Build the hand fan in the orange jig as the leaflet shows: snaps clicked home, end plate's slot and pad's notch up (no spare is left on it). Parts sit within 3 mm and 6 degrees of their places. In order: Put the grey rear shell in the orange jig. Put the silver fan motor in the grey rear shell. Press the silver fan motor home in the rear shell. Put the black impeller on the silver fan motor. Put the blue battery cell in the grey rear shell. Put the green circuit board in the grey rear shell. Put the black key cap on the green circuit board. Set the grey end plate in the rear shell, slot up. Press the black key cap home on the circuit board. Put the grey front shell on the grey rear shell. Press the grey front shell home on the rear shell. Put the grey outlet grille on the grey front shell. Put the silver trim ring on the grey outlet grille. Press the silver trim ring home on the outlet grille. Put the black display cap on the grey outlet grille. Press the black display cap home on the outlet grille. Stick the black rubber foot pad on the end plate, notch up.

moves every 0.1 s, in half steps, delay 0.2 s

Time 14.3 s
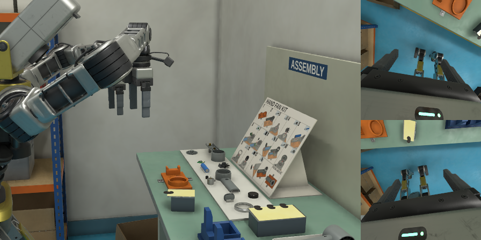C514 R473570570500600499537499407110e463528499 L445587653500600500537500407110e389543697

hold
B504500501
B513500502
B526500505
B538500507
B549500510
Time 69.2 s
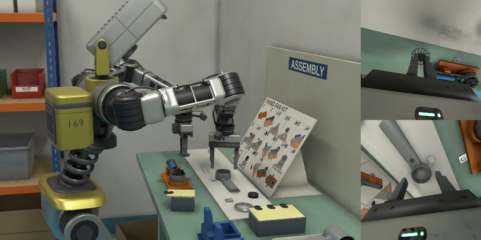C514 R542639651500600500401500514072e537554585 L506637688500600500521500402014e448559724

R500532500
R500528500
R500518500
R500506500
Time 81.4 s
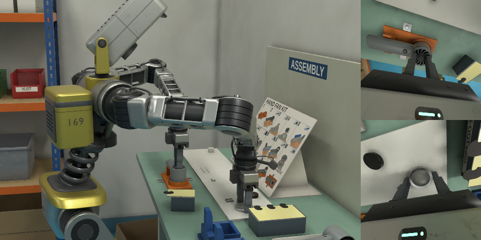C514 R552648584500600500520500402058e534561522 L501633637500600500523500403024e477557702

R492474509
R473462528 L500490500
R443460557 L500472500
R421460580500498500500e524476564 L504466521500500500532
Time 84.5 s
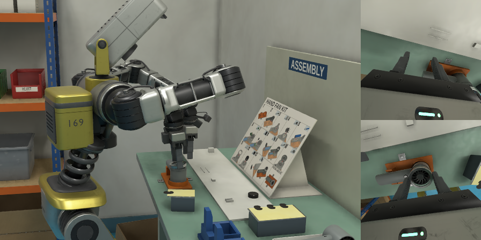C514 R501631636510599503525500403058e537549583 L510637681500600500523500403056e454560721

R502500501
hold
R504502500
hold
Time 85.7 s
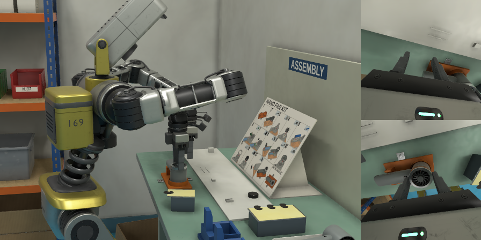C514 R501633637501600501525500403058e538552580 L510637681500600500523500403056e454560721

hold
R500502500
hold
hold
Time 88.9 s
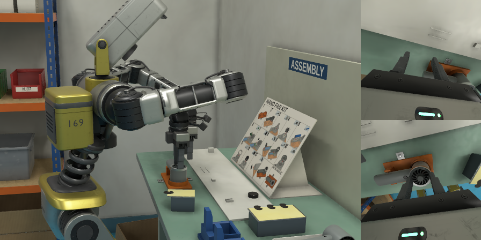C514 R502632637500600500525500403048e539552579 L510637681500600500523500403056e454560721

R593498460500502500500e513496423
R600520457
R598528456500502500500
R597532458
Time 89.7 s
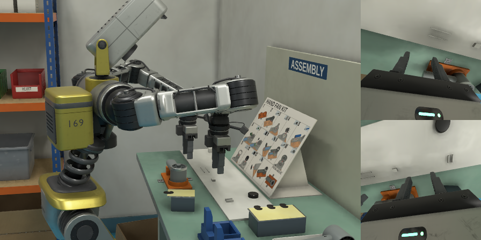C514 R537632621500600500523500403048e542554552 L510637681500600500523500403056e454560721

R594530459e499512481
R572532469500502500500
R545534481500502500500
R520520493
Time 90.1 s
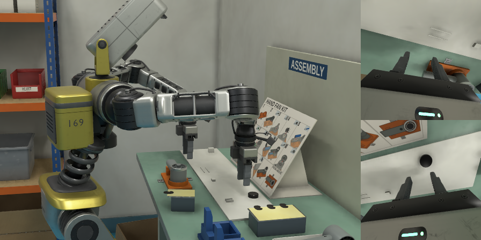C514 R558638611500600500522500402048e542558545 L510637681500600500523500403056e454560721

R505506498
hold
hold
hold
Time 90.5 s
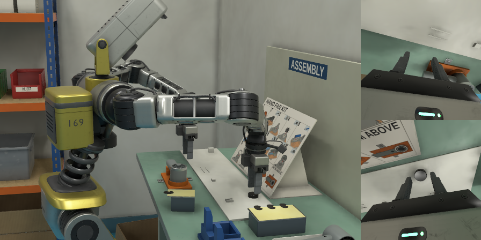C514 R564643608500600500521500402048e542561545 L510637681500600500523500403056e454560721

hold
R497510501
R497518501
R497524501
R498522499
R500514500
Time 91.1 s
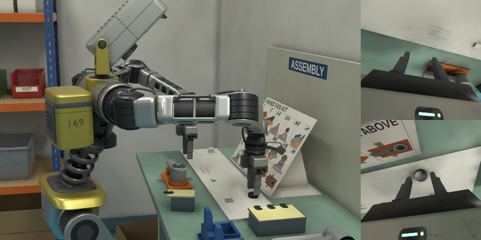C514 R563645609500600500521500402048e542562545 L510637681500600500523500403056e454560721

hold
R500500500
R500500500500500500478
hold
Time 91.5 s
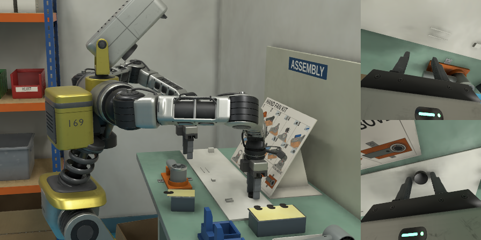C514 R563648609500600500521500402048e542563546 L510637681500600500523500403056e454560721

R500500500
hold
hold
hold
R497480501500500500490
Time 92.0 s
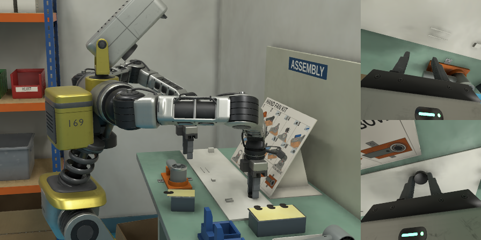C514 R563648609500600500521500402034e542563546 L510637681500600500523500403056e454560721

R488462505
R458456518
R427464532
R411468540
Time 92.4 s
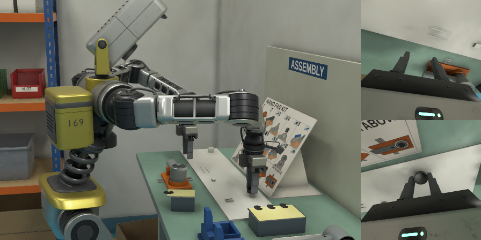C514 R561643609500600500521500402034e542561545 L510637681500600500523500403056e454560721

R410470539
R410468539e500476537
R410468539499498502500e499474543
R411468540e498474545
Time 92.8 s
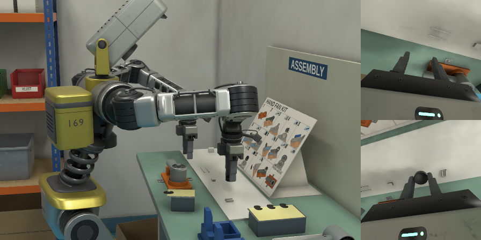C514 R543636618501600500521500402034e542557549 L510637681500600500523500403056e454560721

R410470539502498501500
R410470539
R410472539
R409480541499498502500
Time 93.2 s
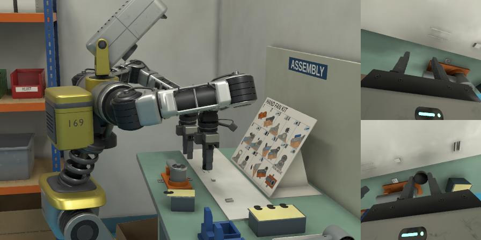C514 R523629627501600500522500402034e542552559 L510637681500600500523500403056e454560721

R411490540
R433506529
R460518519
R483516506
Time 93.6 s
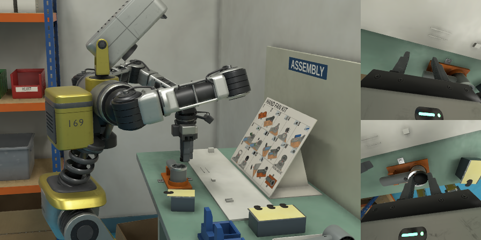C514 R505625635500600500523500403034e539549574 L510637681500600500523500403056e454560721

R495506502
hold
hold
hold
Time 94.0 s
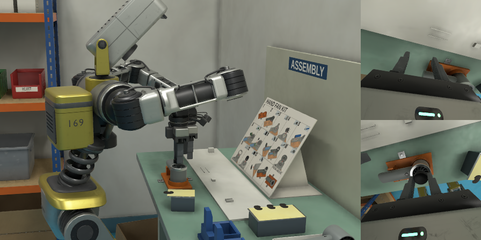C514 R501628637500600500523500403034e538550579 L510637681500600500523500403056e454560721

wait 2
R502508501500498500500
R502516501500496500500
R501520503500496500500e498504508
R500518500
R500510500
hold
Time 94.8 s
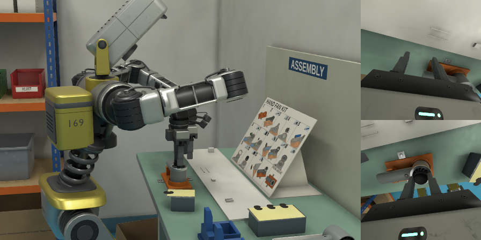C514 R501631637500600500525500403034e538551580 L510637681500600500523500403056e454560721

hold
R500502500500500500510
hold
R500498500
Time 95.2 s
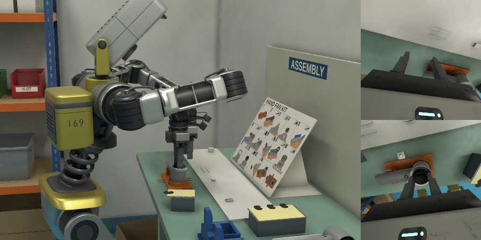C514 R501632637500600500525500403034e538552580 L510637681500600500523500403056e454560721

R500488500
R501482498
R501486498
hold
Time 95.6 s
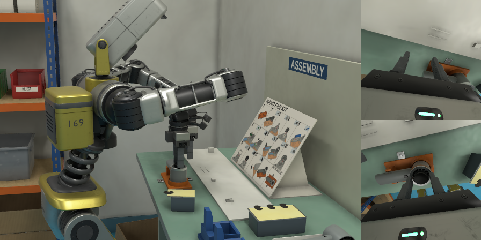C514 R501631637500600500525500403044e538551580 L510637681500600500523500403056e454560721

hold
R500500500500500500471
hold
hold
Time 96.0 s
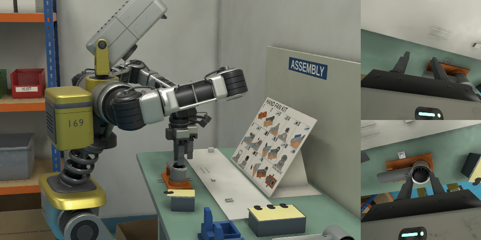C514 R501629637500600500525500403044e538550579 L510637681500600500523500403056e454560721

hold
R500502500
R500512500
R500520500
R500524500
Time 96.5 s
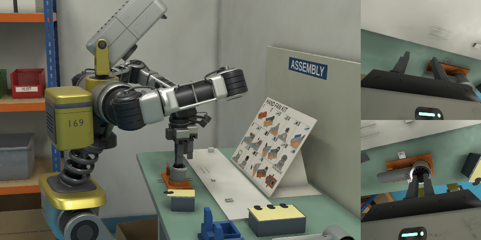C514 R501629637500600500525500403015e538550579 L510637681500600500523500403056e454560721

R499532502
R499534502
hold
hold
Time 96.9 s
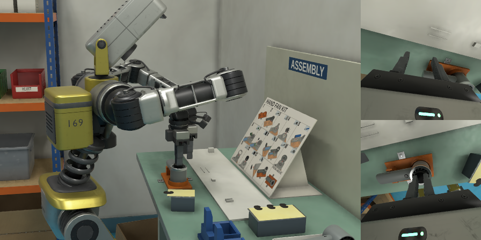C514 R501630637501600501525500403015e538551579 L509637680500600500523500403056e454560721

hold
R500510500 L501498503500484500500
R503490495499500502518 L501496503500468500500
R519484462500496500500 L500494504500448500500
R533486425500492500500 L499492502500432500500
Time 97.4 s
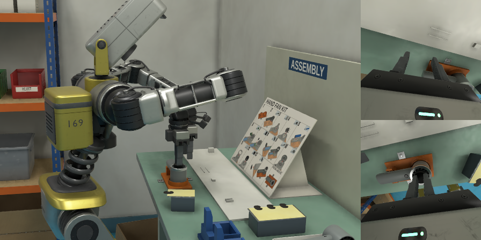C514 R501630637500600500525500403015e538551579 L509637681500600500528500404056e454560721

R529496411500488500500 L499492502500426500500
R515502419500486500500e509492418 L498494503498424499500e496492503
R500508434500486500500e505494438 L497494505498424499500
R494510449500488500500 L498494503500424500500
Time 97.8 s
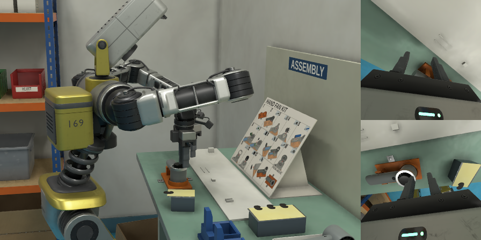C514 R506628624500600500530500405033e541550565 L509636681500600500567500426056e454560722

R496508470 L498494503500424500500
L498494503500424500500
L498494503500424500500
L498494503500424500500
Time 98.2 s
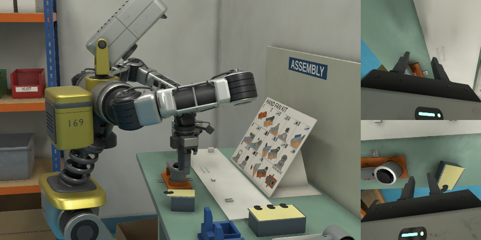C514 R506630613500600500538500407033e542549555 L509634682500600500596500473056e452558722

R500500500 L498494503500424500500e495490502
L498494503500426500500
L496496503500440500500
L499496502500458500500
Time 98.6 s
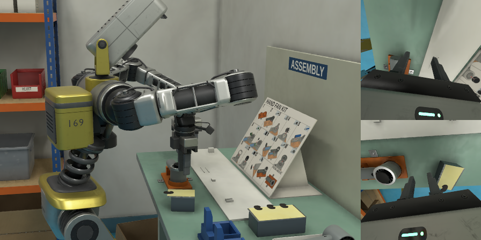C514 R506630613500600500538500407033e542549555 L508633683500600500596500529056e452557722

L499498502500478500500
hold
hold
hold
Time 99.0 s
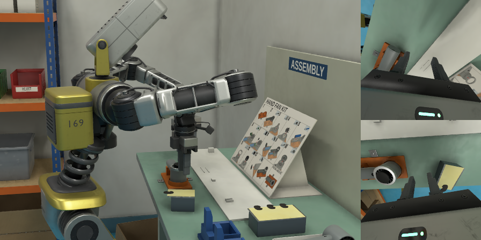C514 R506630613500600500538500407033e541549555 L508632683500600500581500558056e451557723

B499500498
B499500491
B500500481
B501500470
L503500499 B500500461
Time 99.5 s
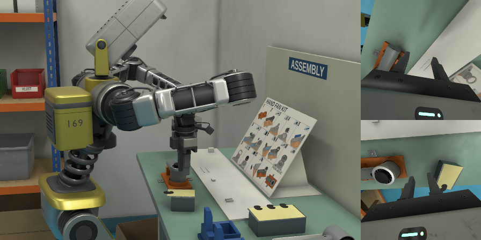C514 R506630611500600500536500407033e541549554 L509632682500600500582500557056e452557722

L501500498 B500500452
R499500497 B500500444
L501500498 B500500437
B500500431
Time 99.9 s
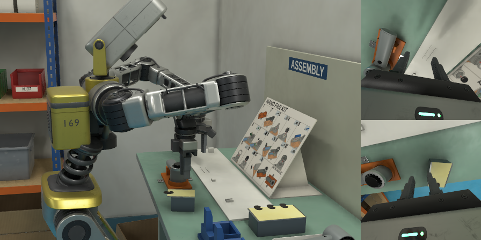C514 R507630602500600500524500403033e535549542 L519632672500600500589500546056e466557719

B500500426
B500500422
B500500420
B500500419
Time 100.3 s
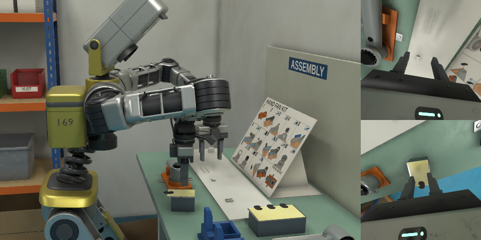C514 R505630586500600500503500400033e521549522 L532632652500600500596500527056e489557710

B500500419
B500500420
B500500423
B500500428
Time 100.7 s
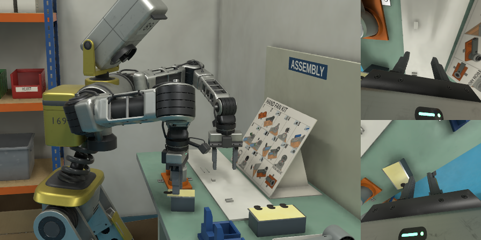C514 R500630569500600500479500402033e500549503 L541632626500600500600500503056e514557693

B500500433
B500500439
B500500446
B500500455
